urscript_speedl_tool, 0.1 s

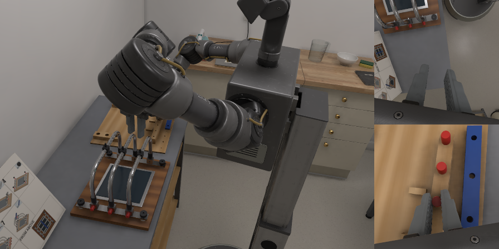R -77 997 1451, -11 82 56, 98 0 20, 13. L -105 567 749, 0 100 0, 84 0 -54, 24. Base. Camera 1054, 4 58 81, 100 -7 0

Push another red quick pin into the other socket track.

speedl(in_tool([0.019, -0.002, -0.025, 0.00, 0.00, 0.00]), a=5) # right
rq_move(255) # right
speedl(in_tool([0.000, 0.000, 0.000, 0.00, 0.00, 0.00]), a=5) # left
rq_move(199) # left
set_base([0.000, 0.000, 0.00])
